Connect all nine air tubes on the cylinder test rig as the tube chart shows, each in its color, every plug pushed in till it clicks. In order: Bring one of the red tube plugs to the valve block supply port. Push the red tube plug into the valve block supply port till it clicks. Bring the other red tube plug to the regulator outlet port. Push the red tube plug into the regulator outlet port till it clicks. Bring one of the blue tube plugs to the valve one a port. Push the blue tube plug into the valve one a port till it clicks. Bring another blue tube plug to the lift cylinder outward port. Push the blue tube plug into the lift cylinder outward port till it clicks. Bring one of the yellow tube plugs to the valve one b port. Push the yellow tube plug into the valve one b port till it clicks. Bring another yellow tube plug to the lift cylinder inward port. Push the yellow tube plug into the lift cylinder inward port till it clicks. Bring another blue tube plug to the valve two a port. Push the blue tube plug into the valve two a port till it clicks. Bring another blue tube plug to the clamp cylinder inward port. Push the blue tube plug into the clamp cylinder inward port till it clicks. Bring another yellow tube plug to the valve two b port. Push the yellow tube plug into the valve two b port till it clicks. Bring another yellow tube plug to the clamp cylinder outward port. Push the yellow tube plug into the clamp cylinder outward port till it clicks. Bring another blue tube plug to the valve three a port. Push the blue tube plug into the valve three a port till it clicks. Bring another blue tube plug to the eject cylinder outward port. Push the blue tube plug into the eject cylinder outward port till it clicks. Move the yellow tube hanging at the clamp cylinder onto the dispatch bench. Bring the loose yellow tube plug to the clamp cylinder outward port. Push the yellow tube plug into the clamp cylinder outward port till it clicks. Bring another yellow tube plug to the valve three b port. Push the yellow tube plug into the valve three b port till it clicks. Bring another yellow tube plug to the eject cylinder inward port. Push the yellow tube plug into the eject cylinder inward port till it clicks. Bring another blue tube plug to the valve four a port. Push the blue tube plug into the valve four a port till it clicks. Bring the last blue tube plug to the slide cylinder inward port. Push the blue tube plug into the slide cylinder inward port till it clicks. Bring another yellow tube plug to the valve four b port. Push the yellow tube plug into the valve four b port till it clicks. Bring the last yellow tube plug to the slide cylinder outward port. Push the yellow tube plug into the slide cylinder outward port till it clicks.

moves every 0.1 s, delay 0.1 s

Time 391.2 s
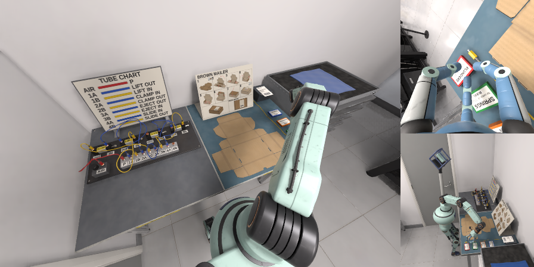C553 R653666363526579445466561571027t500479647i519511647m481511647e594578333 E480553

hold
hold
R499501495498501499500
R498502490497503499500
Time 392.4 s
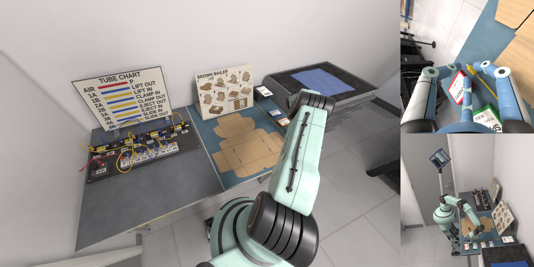C553 R651672355524572435474569568027t500479647i519511647m481511647e595582334 E480553

R496505499
R493503497499500500500
R491502496
R489502496498500499500m500503501
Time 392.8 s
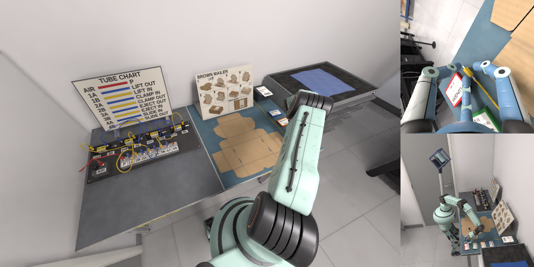C553 R649674355525572435475570567027t500479647i519511647m481508646e594582335 E480553

R489501496497500499500m501504501
R490501497496500499500m502504500
R494501499496500499500m502504500
R498500500m502504500
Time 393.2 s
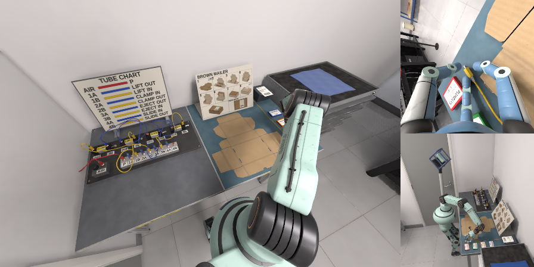C553 R645674353526568432476573564028t500479647i519511647m480509647e591581336 E480553

R501498501
R502496502499500500500m503504500
R502496503
R502496503
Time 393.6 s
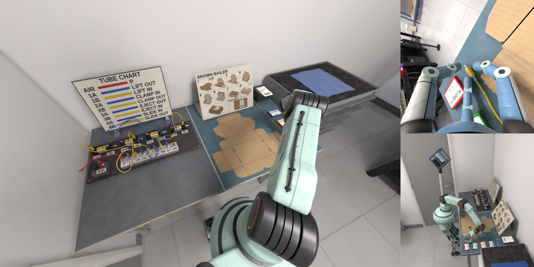C553 R645673354526567430476574563028t500479647i519511647m482513647e591583336 E480553

R502497502m500498500
R501499501m499497500
hold
hold
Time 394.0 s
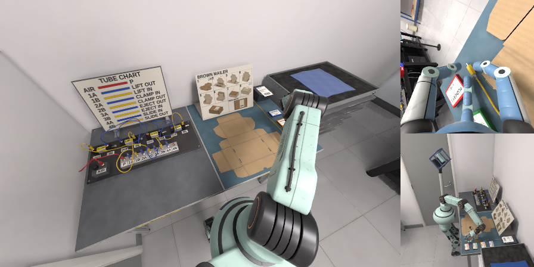C553 R646672355526567430476574562027t500479647i519511647m482511647e591583336 E480553

hold
R503503499500503500500
R505505498500506500500
R504507498
R501507499
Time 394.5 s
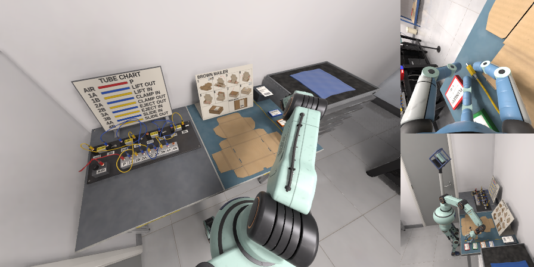C553 R647673354523567429479574563027t500479647i519511647m482511647e593586336 E480553

R499506500
R500505501
Rm499501500
hold
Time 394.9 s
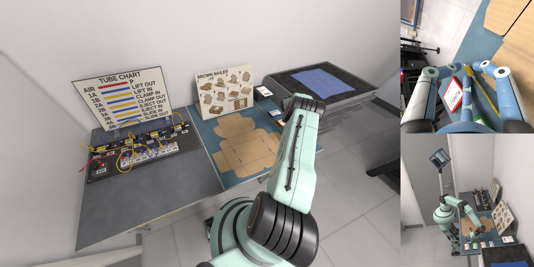C553 R647676354522567429480574564026t500479647i519509646m482509646e594588336 E480553

R500502499i499503501
Rm498504501
Ri499504501
Rt500506500i494500501m504500501
Rt500504499i495500499m504500499
R501503499t500514493i482492490m518492491
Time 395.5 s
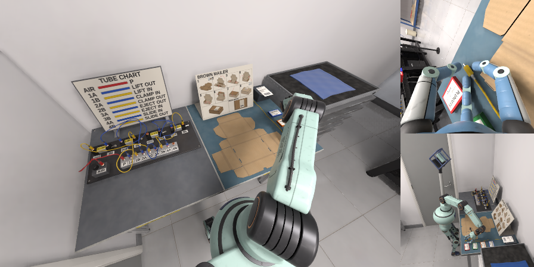C553 R647676354522567429480574564024t500480647i518508647m482509646e594588336 E480553

Rt500525486i469484477m531484478
Rt500529481i465481469m535481469
Rt500519486m532485472
Rt500518487
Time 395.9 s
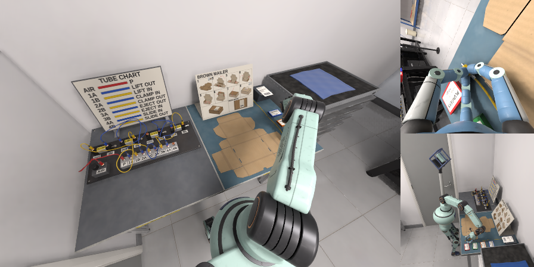C553 R647676354522567429479574564001t500495640i510502643m490502643e593589336 E480553

hold
R501500501
hold
hold
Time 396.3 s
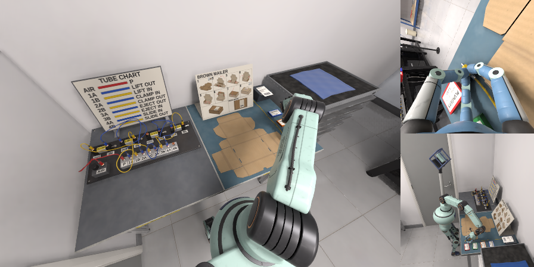C553 R647676354522567429480574564000t500496640i510502643m490502643e594589336 E480553

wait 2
R500498500
R500494500
R500489500
R500485500
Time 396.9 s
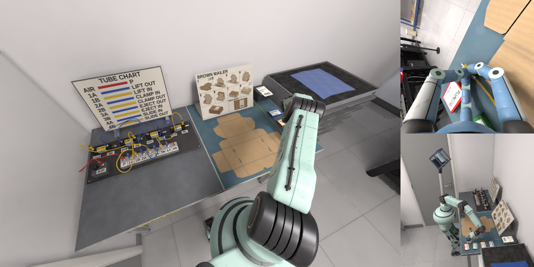C553 R647675354522567429479574564000t500496640i510502643m490502643e593588336 E480553

R501483500
R501485500500501500500
R500491500
hold
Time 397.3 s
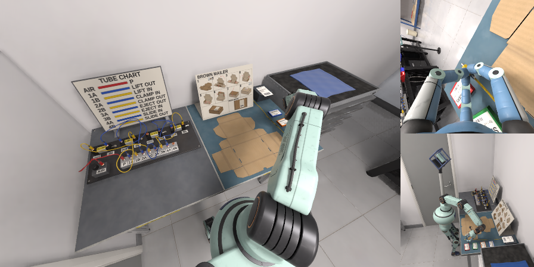C553 R647669354522567429480574564000t500496640i510502643m490502643e593583335 E480553

hold
hold
R500487498
R501473497
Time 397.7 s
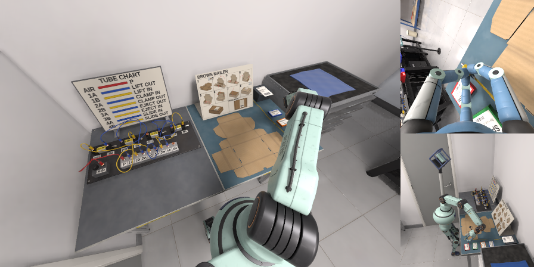C553 R647668354522567429480574564000t500496640i510502643m490502643e593583335 E480553

R502460495502500500500
R502453492504500501500
R502446490506500502500
R502443489507500503500
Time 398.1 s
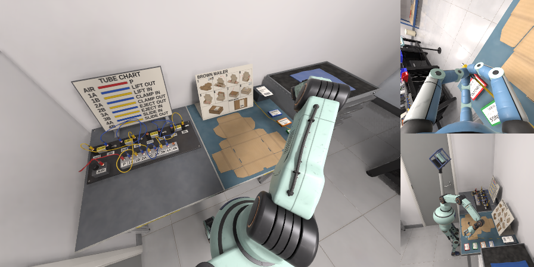C553 R648650351522570432479571567000t500496640i510502643m490502643e592569331 E480553

R501443489508500504500
R501442488509500504500
R499443487510498504500
R496443486511495504500
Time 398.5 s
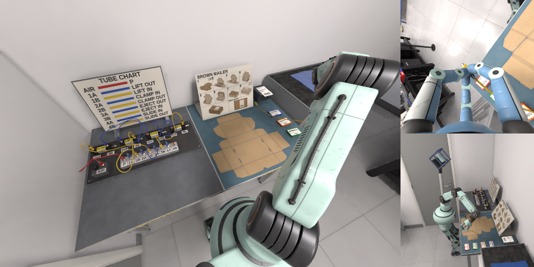C553 R648625346519580442475561576000t500496640i510502643m490502643e588547319 E480553

R489444485512493505500
R482448483512491506500
R470456484513489507500
R460465485514488508500
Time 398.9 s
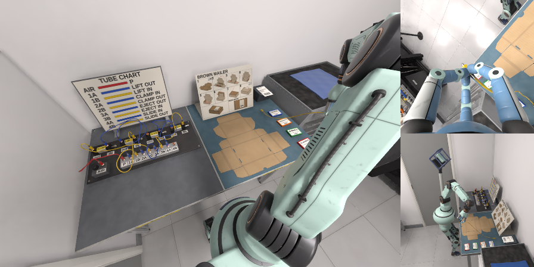C553 R642603340519590461462543582000t500496640i510502643m490502643e579527302 E480553

R451477488514488508500
R446489491513488509500
R443496495512488510500
R443501497511489510500
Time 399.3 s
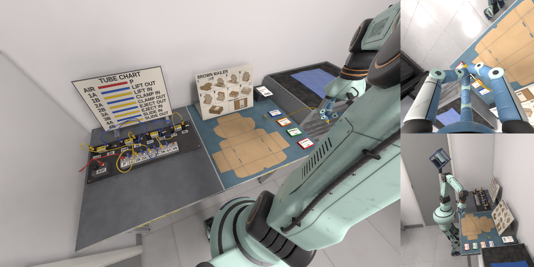C553 R620595336513598484443521579000t500496640i510502643m490502643e562514282 E480553

R444505499510490510500
R443507500509489510500
R443508501508489510500
R445509502508490510500
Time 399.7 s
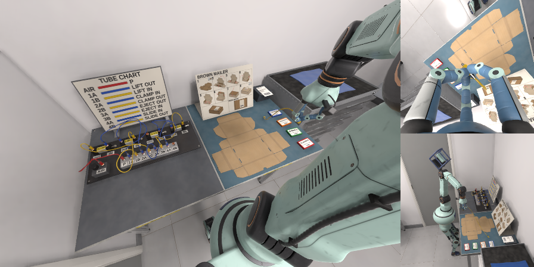C553 R595597337502600500429502570000t500496640i510502643m490502643e550510268 E480553

R443511503508490511500
R443511504507490511500
R444512505507490511500
R444513505507490511500
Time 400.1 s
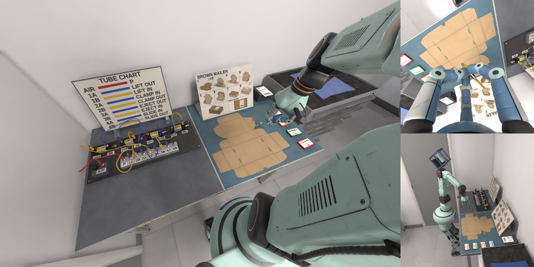C553 R570601339487599510420484558000t500496640i510502643m490502643e545509260 E480553

R445514506506490512500
R445514506505490512500
R445514507505491511500
R445514508505491511500
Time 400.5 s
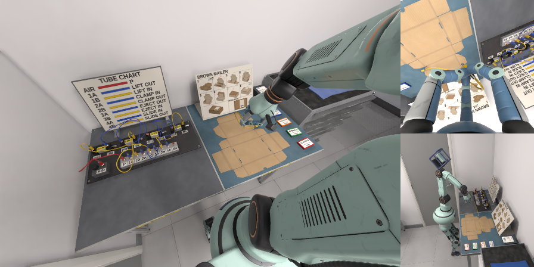C553 R546607342470594516416466544000t500496640i510502643m490502643e545509257 E480553

R446515508504491511500
R446517508504491511500
R446518509504491511500
R446518510503491511500
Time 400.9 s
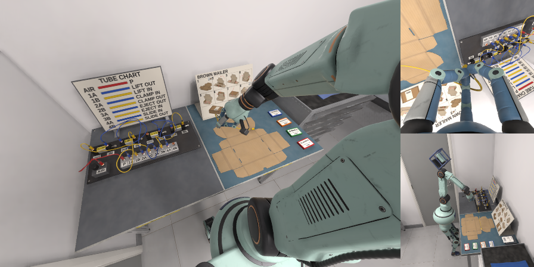C553 R522614345455588517418452530000t500496640i510502643m490502643e546509263 E480553

R447519510502492511500
R447521510502493511500
R446523511503493511500
R447525511502494511500
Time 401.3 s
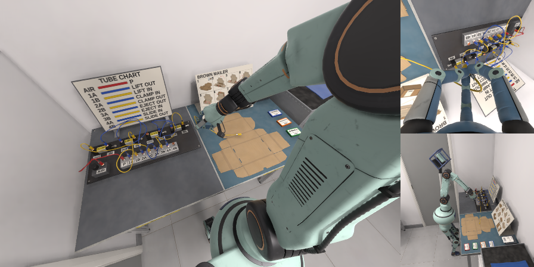C553 R499622350441579514423439518000t500496640i510502643m490502643e544512277 E480553

R449528511502496510500
R452531511502499509500
R456536510501500506500
R461540510
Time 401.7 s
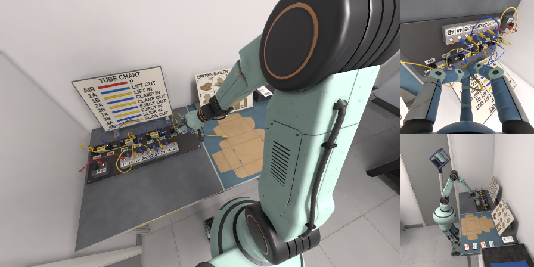C553 R478634355431571513430430513000t500496640i510502643m490502643e537519295 E480553

R471542508
R482541505
R491532502
R497523501
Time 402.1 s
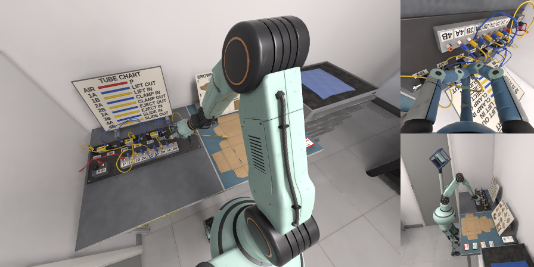C553 R467650358430570513431429513000t500497640i510502643m490502643e527530310 E480553

R499512500
R500506500
hold
hold
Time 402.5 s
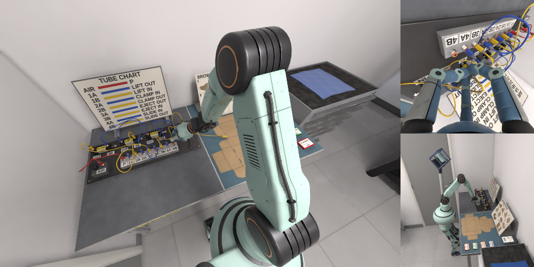C553 R467655358430570513431429513000t500497640i510502643m490502643e525534314 E480553

hold
R500509499
R500516498
R500515498
R500510499
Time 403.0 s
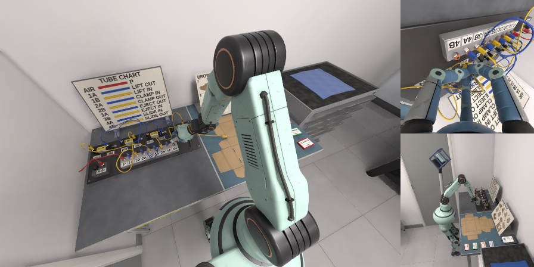C553 R467659358430570513431428513000t500497640i510502643m490502643e524536316 E480553

R500508499
R500508500
R500507500
R500507500
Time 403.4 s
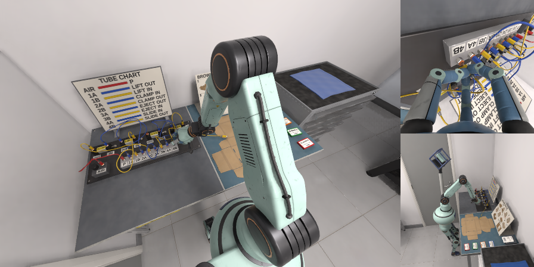C553 R467662358430570513431428513000t500497639i510502643m490502643e523539319 E480553

R500506500
hold
hold
hold
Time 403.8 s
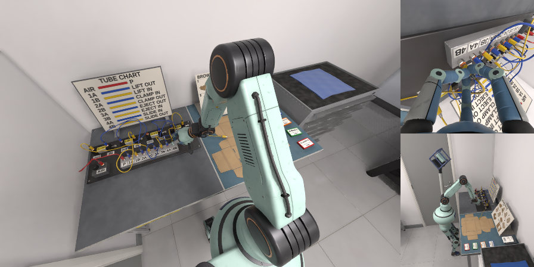C553 R466663358429569513432428512000t500498639i510503644m490503643e522540320 E480553

hold
hold
hold
R500502500t500515489i468484471
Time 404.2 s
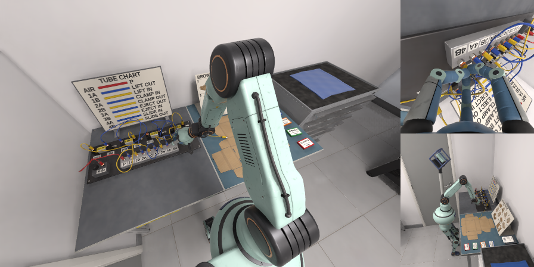C553 R466663358429569514432428512000t500498639i510503644m490503643e522540320 E480553

R500500500499500498500t500508495i475489481m524489481
R499499500498500492500t500493503i493499496m507499496
R497499500497500487500t500483507i507507503m493507503
R496499500497500484500t500483506i509509503m491509503
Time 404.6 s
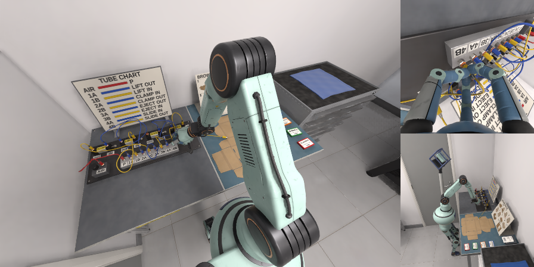C553 R467663358433573512428432514001t500496640i510502644m490503643e522538318 E480553

R496498500497500483500i510509503m490509504
R496497501498500483500i506504501m492507502
R496496502498500483500i502501501m498501501
R495497501497500484500i499499500m501499500
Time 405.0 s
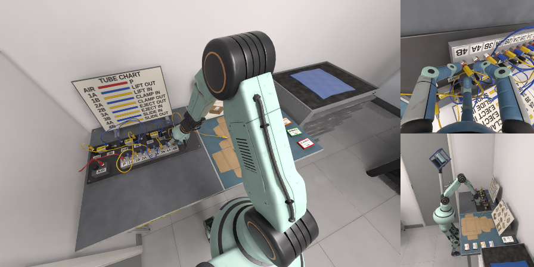C553 R466663358452587508414451516029t500479646i519511647m480512647e518535312 E480553

R495498501497500484500
R497500501498500484500
R498500501498500485500m501499500
R499500500499501490500
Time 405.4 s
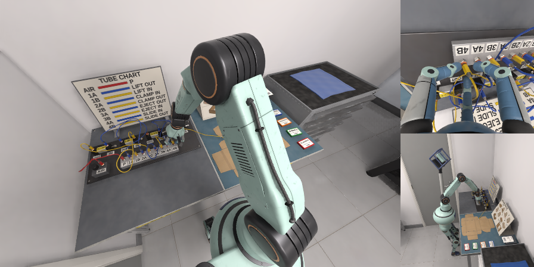C553 R464662358473596504405473517028t500479646i519511647m481512647e513536310 E480553

R500500500500501495500
hold
hold
hold
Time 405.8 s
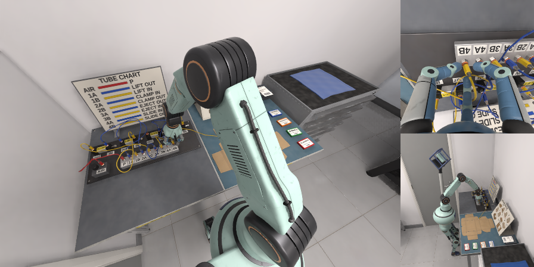C553 R464662358483598504403482518027t500479646i519511647m481511647e510537309 E480553

Rt500504501i496497500m505497500
hold
Rt500505500i495498500m505497500
Rt500506500i495498500m505497500
Rt500506500i495498500m505497500
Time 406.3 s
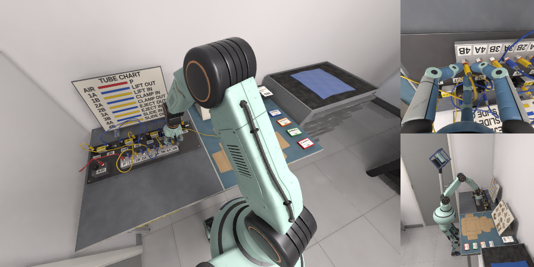C553 R464662358483598504403482518018t500483647i515508647m486508647e510537310 E480553

Rt500506500i495497500m505497500
Rt500506499i499499499m502499499
Rt500507496i492495495m509495494
Rt500519488i476486482m525486481
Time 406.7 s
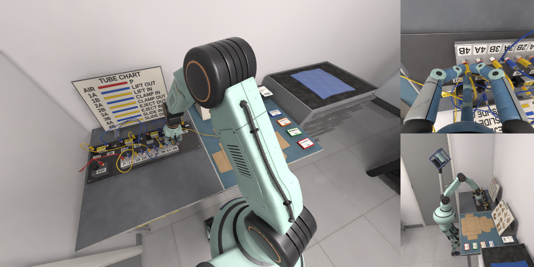C553 R464662358483598504403482518009t500489648i512507648m489507648e510537309 E480553

Rt500528479i464479468m536479467
Rt500531477i462478463m538478462
hold
hold
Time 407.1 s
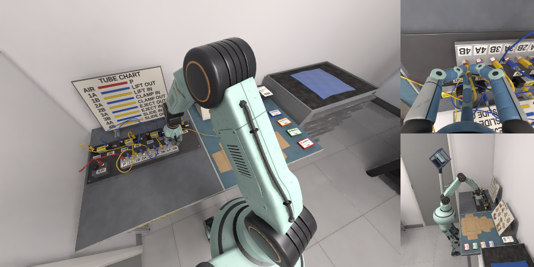C553 R464662358483598503403482518005t500491646i510506646m491506646e510537310 E480553

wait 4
R500499500
R501500500
R501503500
R501506500
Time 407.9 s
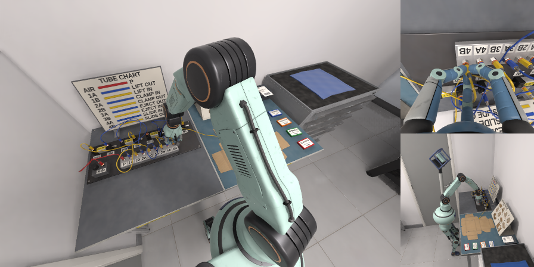C553 R465663358483598504403482518005t500491646i510506646m491506646e510537310 E480553

R500510500
R500513500
R500513500499499499500
R500513500
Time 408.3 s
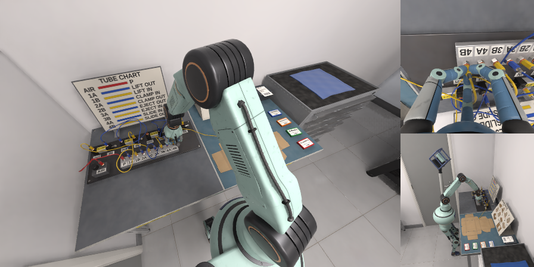C553 R464664359482598504403482518005t500492645i510506646m491506646e510538311 E480553

hold
hold
R499508500
R499503500
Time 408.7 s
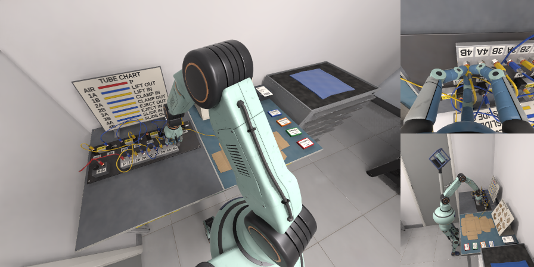C553 R464664359482598504403482518005t500492645i510507645m491506646e509538311 E480553

R499501500
R500499500
R500499500
hold
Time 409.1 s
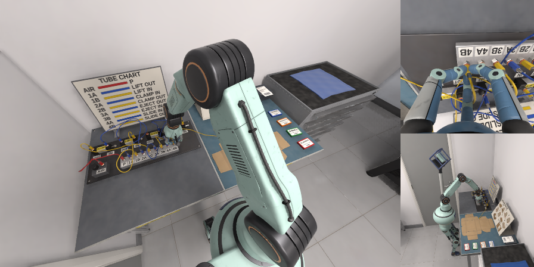C553 R465664358483599503403483518005t500491645i510506646m491506646e510538310 E480553

hold
Rt500516490i479488485m522487485
R500500500t500500499i499500500m501500500
Rt500498500i502501500m498501500
Rt500497500i503502500m497502500
R500500500t500491500i507504500m493504499
R500497500t500490500i508505500m492505499
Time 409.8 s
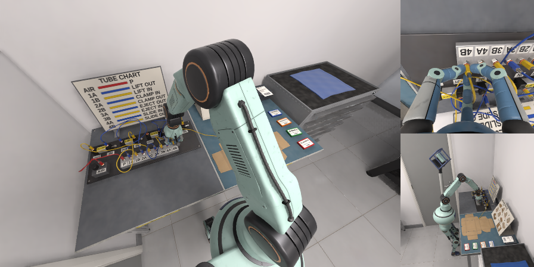C553 R465664358483599503403483518012t500487646i513508646m488507646e510538310 E480553

R500493500i505503500m494503500
R500489499t500497501m497501501
R500481500
R500473500
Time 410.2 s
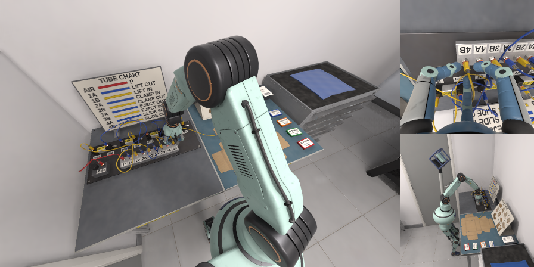C553 R465660358483599503403483518028t500478646i519511646m481511646e511536309 E480553

R501463501
R504454502500500499500
R512449507499498494500
R520451512498496488500
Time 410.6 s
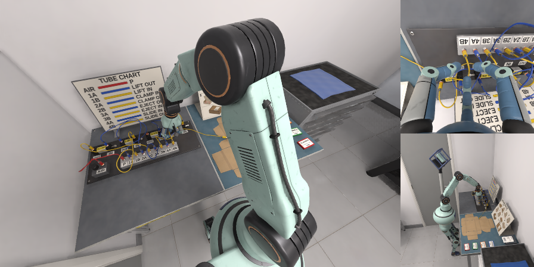C553 R466642359484599503403484517028t500478647i519511646m481511647e516529303 E480553

R531463518498493482500
R541477523497491478500
R547491526498491476500
R550501526499491475500
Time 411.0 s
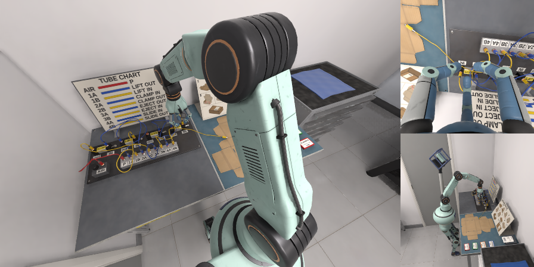C553 R482628367511599499401511507028t500478647i519511646m481511647e518527302 E480553

R550509525500491476500
R550514525501491476500
R549521524502492476500
R547526522503492477500
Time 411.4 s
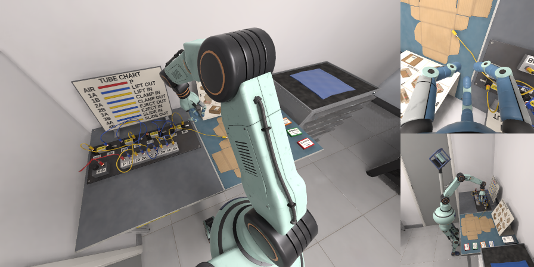C553 R505632377543590502410543494028t500478647i519511646m481511647e517533310 E480553

R543532520503492479500
R539537518503492481500
R530538513503493484500
R523537509503495488500
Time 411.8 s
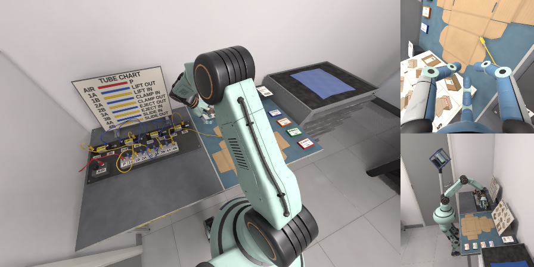C553 R523645385567574510427568487028t500478647i519511646m481511647e514543318 E480553

R514531505502497493500
R508522502501498496500
R503512500
R501506500
